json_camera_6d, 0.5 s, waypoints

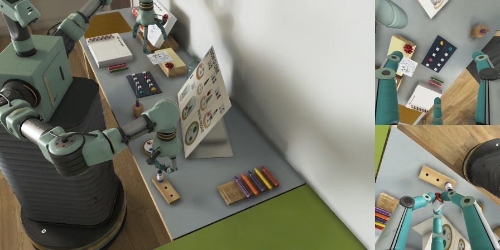R -68 141 1087, -3 74 67, -50 -59 63, 14, tips 0 -13 146, 14 8 146, -13 7 146. L -175 -376 1439, -3 73 68, -8 67 -73, 142, tips 0 82 147, 71 -41 147, -71 -41 147. Base. Camera 959, 3 -74 -68
{"right": {"position": [-0.068, 0.141, 1.087], "rotation": [-0.865, 0.321, -0.385, -0.501, -0.594, 0.629], "gripper": 0.014, "thumb": [0.000, -0.013, 0.146], "index": [0.014, 0.008, 0.146], "middle": [-0.013, 0.007, 0.146]}, "left": {"position": [-0.175, -0.376, 1.439], "rotation": [0.996, 0.076, -0.038, -0.080, 0.674, -0.734], "gripper": 0.142, "thumb": [0.000, 0.082, 0.147], "index": [0.071, -0.041, 0.147], "middle": [-0.071, -0.041, 0.147]}, "base": [0.000, 0.000, 0.000]}

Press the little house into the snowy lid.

{"right": {"position": [-0.128, 0.031, 1.189], "rotation": [-0.935, 0.215, -0.281, -0.352, -0.641, 0.682], "gripper": 0.001, "thumb": [0.000, -0.005, 0.142], "index": [0.003, 0.002, 0.141], "middle": [-0.002, 0.003, 0.141]}, "left": {"position": [-0.175, -0.376, 1.439], "rotation": [0.996, 0.076, -0.039, -0.080, 0.674, -0.734], "gripper": 0.142, "thumb": [0.000, 0.082, 0.147], "index": [0.071, -0.041, 0.147], "middle": [-0.071, -0.041, 0.147]}, "base": [0.000, 0.000, -0.001]}
